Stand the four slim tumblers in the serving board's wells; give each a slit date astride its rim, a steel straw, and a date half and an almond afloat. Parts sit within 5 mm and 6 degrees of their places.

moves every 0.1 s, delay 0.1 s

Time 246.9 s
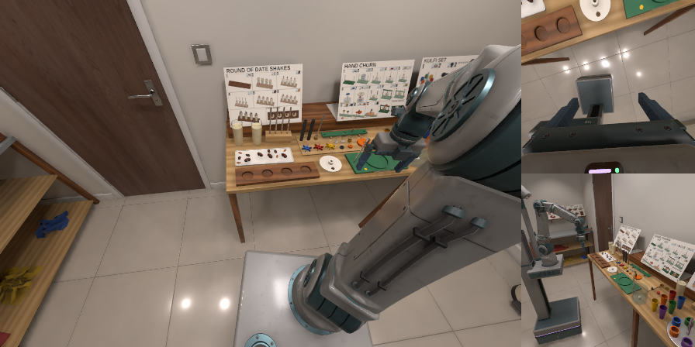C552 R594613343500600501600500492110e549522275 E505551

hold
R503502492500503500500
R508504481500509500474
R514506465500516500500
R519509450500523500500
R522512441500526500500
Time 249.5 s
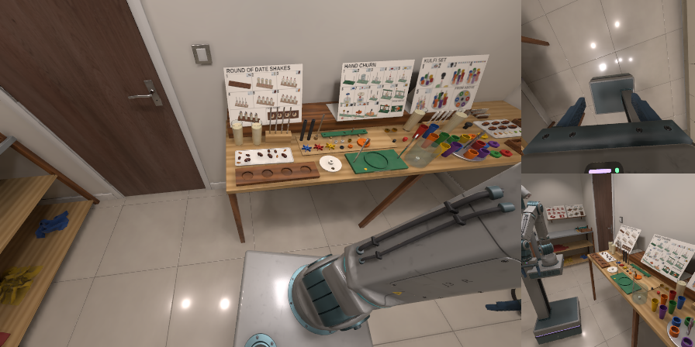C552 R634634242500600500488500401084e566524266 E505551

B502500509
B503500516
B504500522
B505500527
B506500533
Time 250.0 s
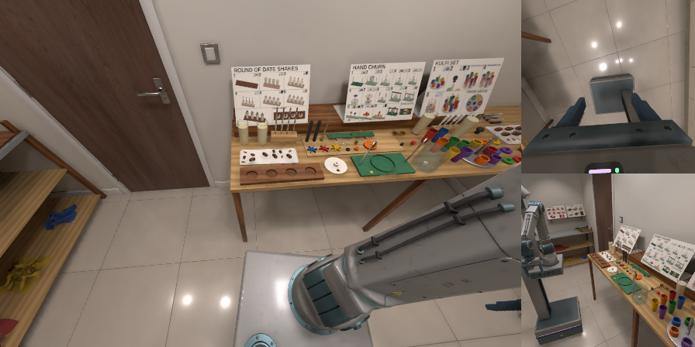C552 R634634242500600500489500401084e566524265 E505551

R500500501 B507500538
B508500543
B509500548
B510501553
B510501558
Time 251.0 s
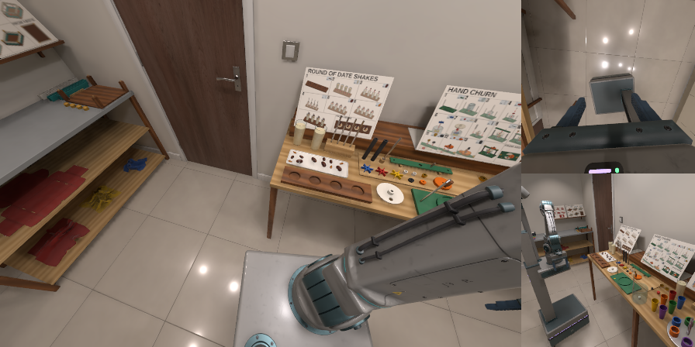C552 R634634243500600500489500401084e566524264 E505551

B515501580
B515501582
B516501584
B516502586
B516502587
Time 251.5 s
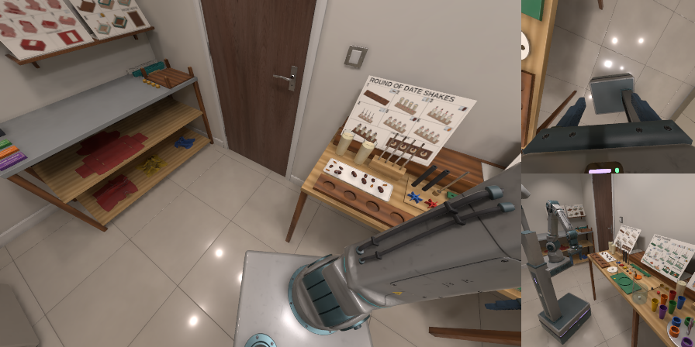C552 R634634243500600500489500401084e567524264 E505551

B516502588
B517502587
B517502587
B516502586
B516502586
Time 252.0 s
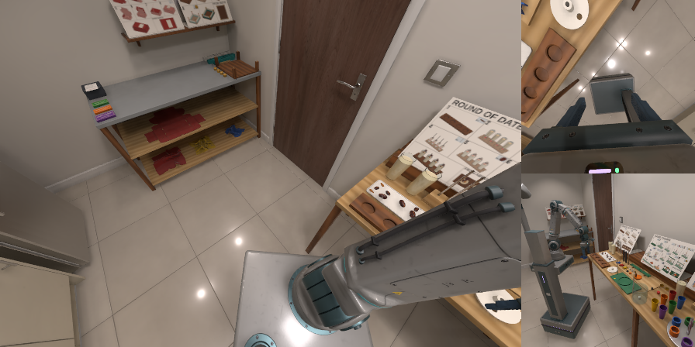C552 R634634243500600500489500401084e567524264 E505551

B516502585
B516502583
B515502581
B514502579
B514502576
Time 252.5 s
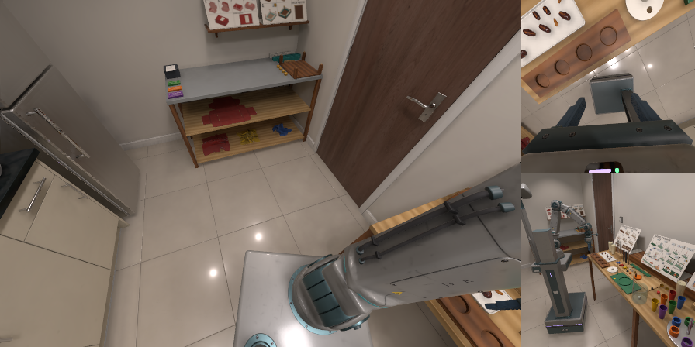C552 R634634243500600500489500401084e567524264 E505551

B514502573
B513502569
B512502566
B511502562
B511502558
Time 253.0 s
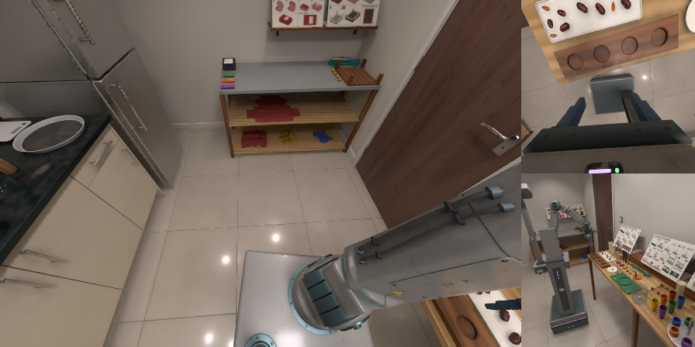C552 R634634243500600500489500401084e566524266 E505551

B510502553
B509501549
R500500499 B508501544
B507501539
B506501534
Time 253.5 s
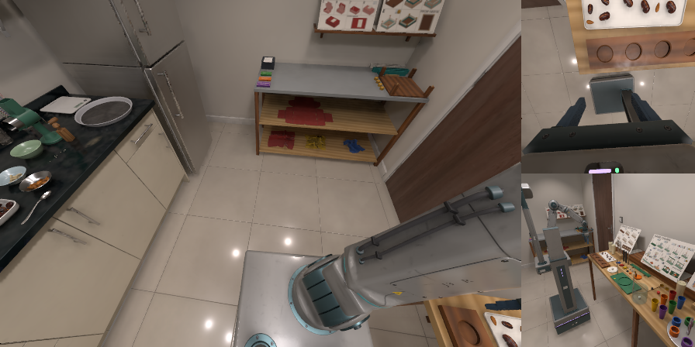C552 R634634243500600500489500401084e566524266 E505551

B504501529
B503501523
B503501518
R500500499 B502501512
B501501506
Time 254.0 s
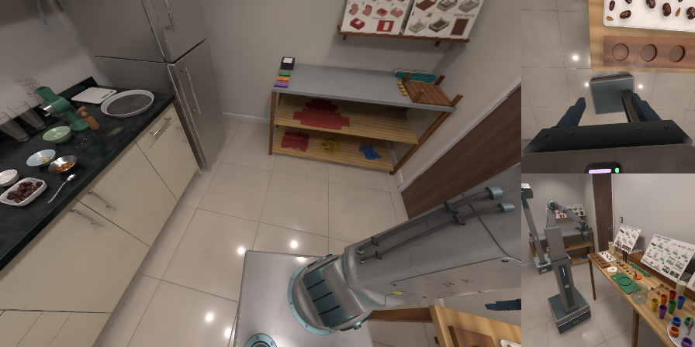C552 R634634243500600500489500401084e566524265 E505551

B498501502
B493501501
B487501500
B482501502
B476501505
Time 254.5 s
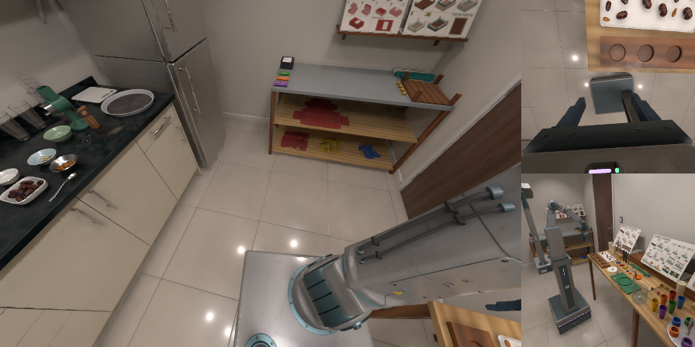C552 R634634242500600500489500401084e566524267 E505551

B471501507
B466500508
B461500509
B456500508
B452499506
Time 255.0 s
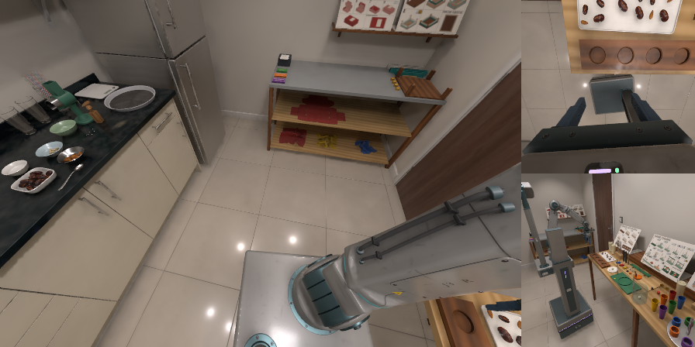C552 R634634242500600500489500401084e566524268 E505551

B448499505
B443499504
B439499502
B436498501
B434498500
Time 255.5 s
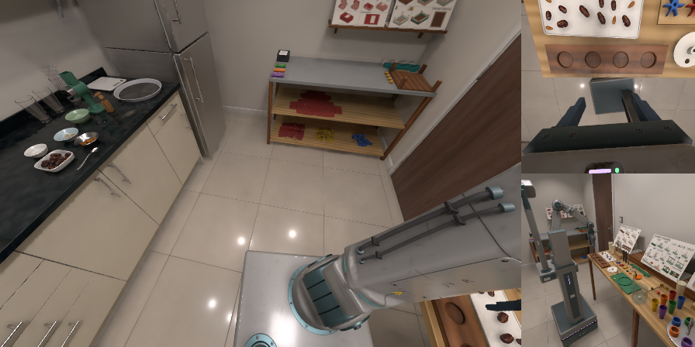C552 R634634242500600500489500401084e567524269 E505551

B431498498
B429499496
B427499494
B426499493
B425499493
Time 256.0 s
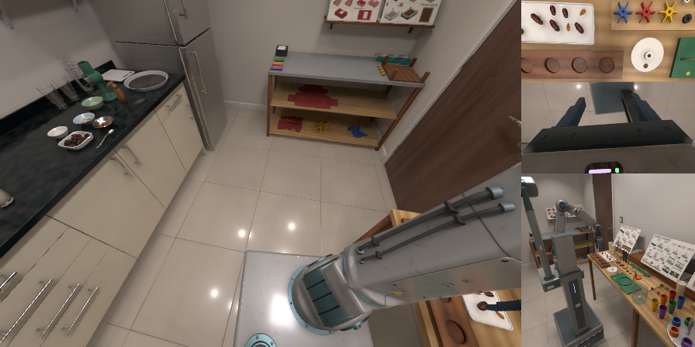C552 R634634242500600500489500401084e567524270 E505551

B424499492
B424499492
B425500492
B426500492
B426500493
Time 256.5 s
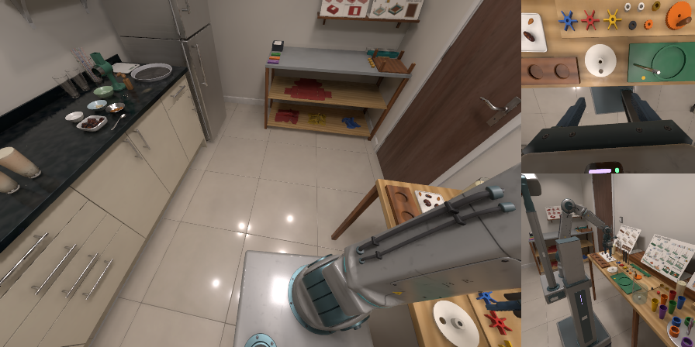C552 R634634242500600500489500401084e566524270 E505551

B428500495
B430500494
B433500494
B435500494
B439500495
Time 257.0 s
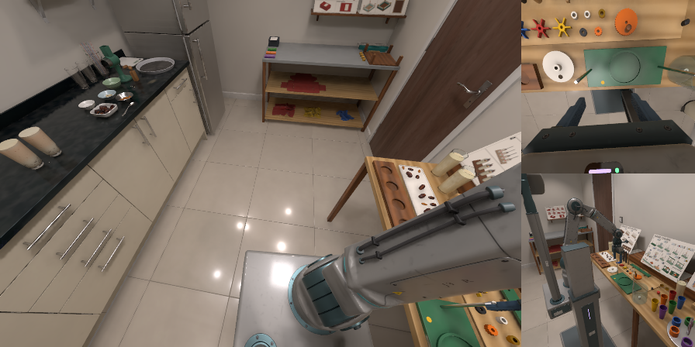C552 R634634242500600500489500401084e566524269 E505551

B442500496
B446500496
B450500495
B455500496
B459500497
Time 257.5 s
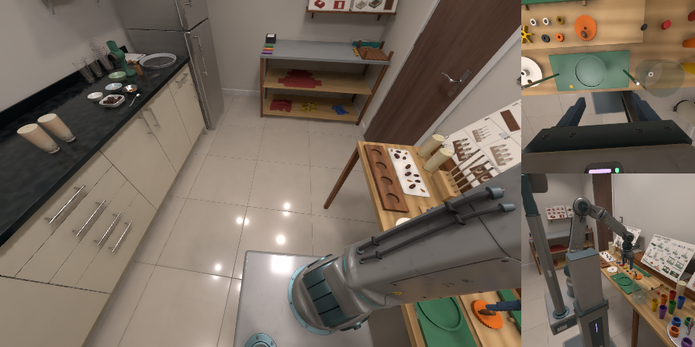C552 R634634242500600500489500401084e566524268 E505551

B464500497
B469500497
B475500498
B480500499
B486500499
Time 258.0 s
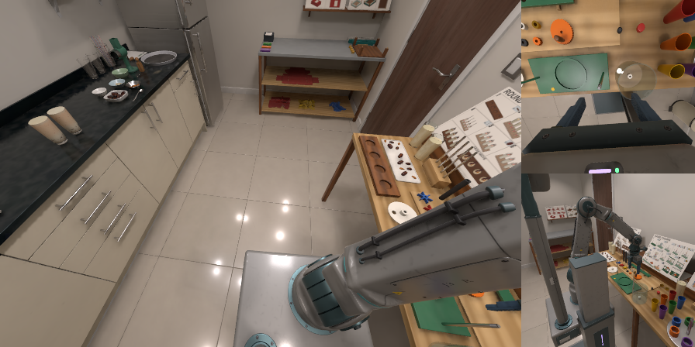C552 R634634242500600500489500401084e566524267 E505551

B492500500
hold
hold
hold
hold
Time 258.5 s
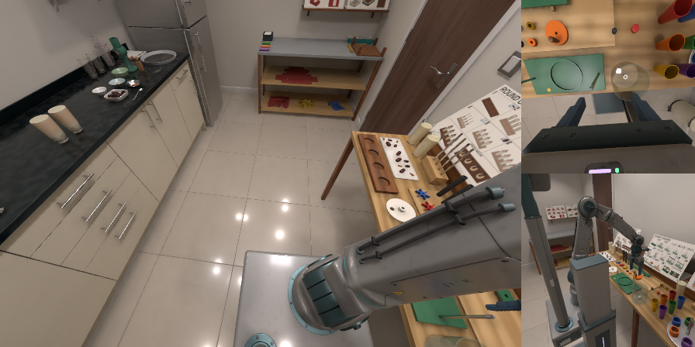C552 R634634242500600500489500401084e566524266 E505551

B500500500
E493500
E475499
E448497
E418496
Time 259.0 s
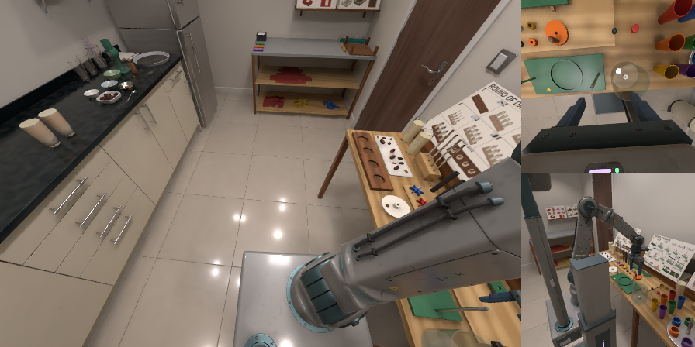C552 R633634249500600500494500400084e564524269 E502551

E389495
E365494
E347493
E337492
E333492
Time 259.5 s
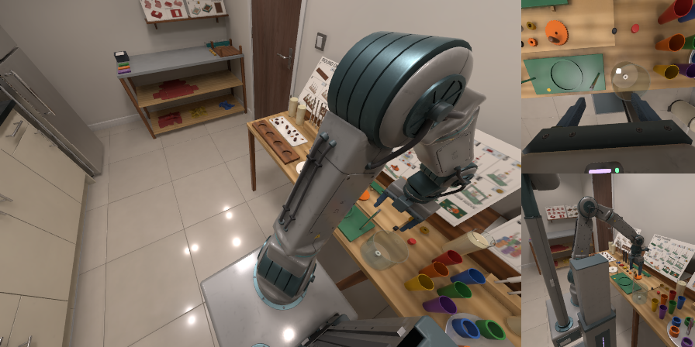C550 R595635326500600500555500417084e528525300 E465549

E337492
E349492
E367493
E392495
E422496
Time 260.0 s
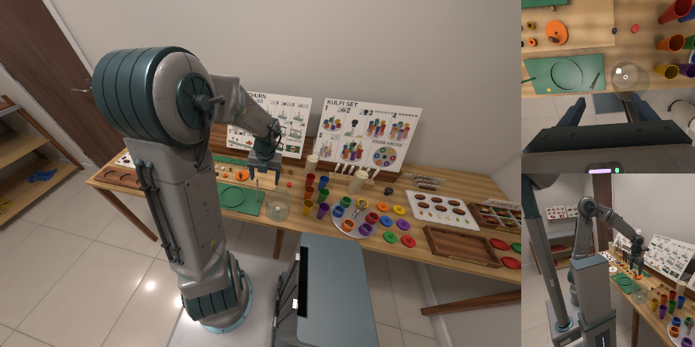C547 R494635364500600500599500483084e468525298 E418547

E454498
hold
hold
hold
hold
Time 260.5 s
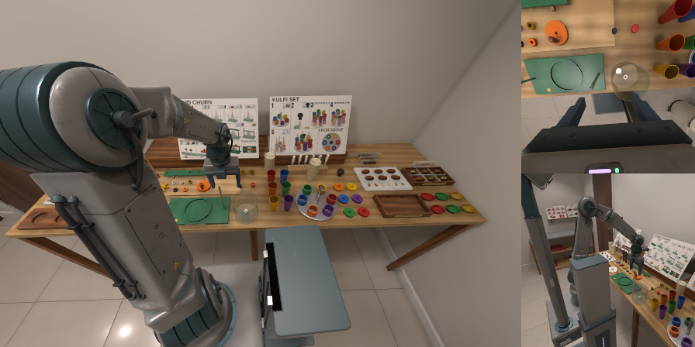C547 R466636360500600500600500505084e454526289 E405547

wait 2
R510499506501501500500
R522498512502503500500
R537497520503505500500
R547496526504506500500
R553496529505506500500
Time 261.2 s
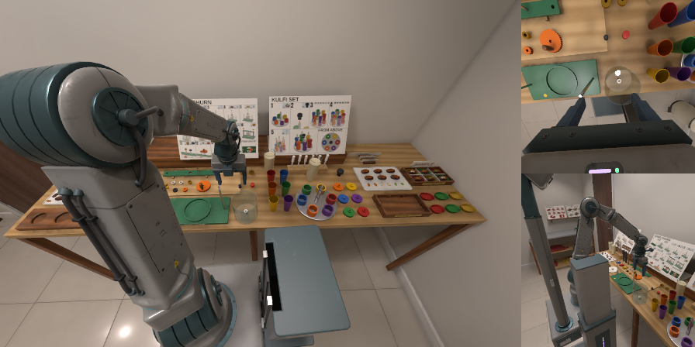C547 R474635365500600503600500501084e454527293 E405547

R555496530506506500500
R555496530506506499500
R555498530505507499500
R555502531505507499500
R555506531506507499500
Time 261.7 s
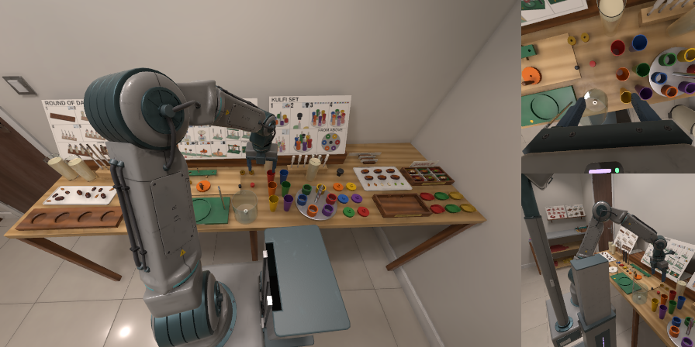C547 R503633381501599512599500489084e460533309 E405547

R555507530506506498500
R555508530505506498500
R555508530505507499500
R554509530506507499500
R555508530505505498500
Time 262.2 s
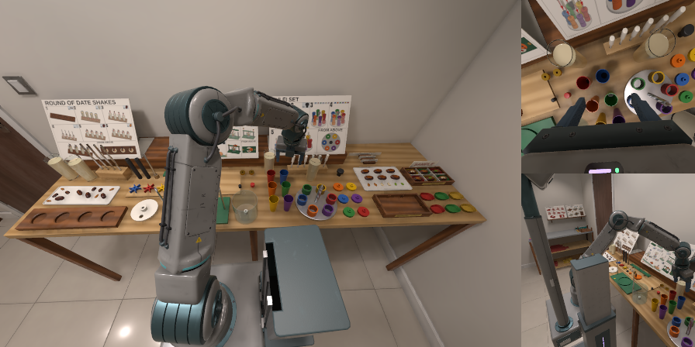C547 R533637397504598520597500477084e474546326 E405547

R554508530503504498500
R551509529502502499500
R546508525
R535505519
R522503513
